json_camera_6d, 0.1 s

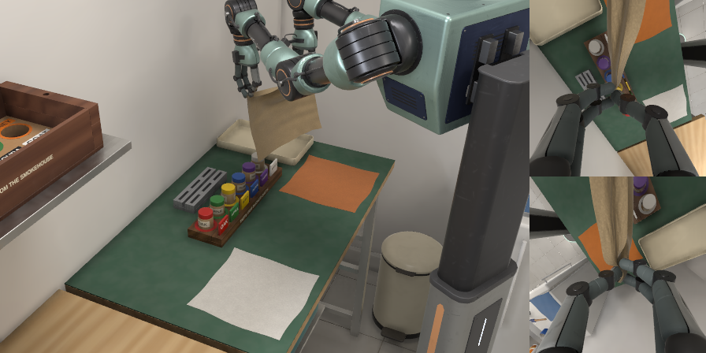R 125 -298 1902, 7 91 40, -61 -28 74, 0, tips 0 -1 144, 12 10 146, -12 13 145. L -39 -238 1793, 10 86 50, 61 35 -71, 0, tips 0 -1 143, 12 -12 145, -12 -11 145. Base. Camera 1106, 2 -84 -54
{"right": {"position": [0.125, -0.298, 1.902], "rotation": [-0.792, 0.294, -0.535, -0.607, -0.279, 0.744], "gripper": 0.000, "thumb": [0.000, -0.001, 0.144], "index": [0.012, 0.010, 0.146], "middle": [-0.012, 0.013, 0.145]}, "left": {"position": [-0.039, -0.238, 1.793], "rotation": [0.788, -0.376, 0.487, 0.607, 0.348, -0.714], "gripper": 0.000, "thumb": [0.000, -0.001, 0.143], "index": [0.012, -0.012, 0.145], "middle": [-0.012, -0.011, 0.145]}, "base": [0.000, 0.000, 0.000]}

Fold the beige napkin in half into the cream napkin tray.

{"right": {"position": [0.125, -0.298, 1.902], "rotation": [-0.792, 0.295, -0.534, -0.606, -0.280, 0.744], "gripper": 0.000, "thumb": [0.000, 0.015, 0.134], "index": [0.012, -0.006, 0.139], "middle": [-0.012, 0.003, 0.141]}, "left": {"position": [-0.040, -0.238, 1.793], "rotation": [0.788, -0.376, 0.487, 0.608, 0.348, -0.714], "gripper": 0.000, "thumb": [0.000, -0.016, 0.134], "index": [0.012, 0.001, 0.140], "middle": [-0.012, 0.003, 0.139]}, "base": [0.001, 0.001, -0.001]}
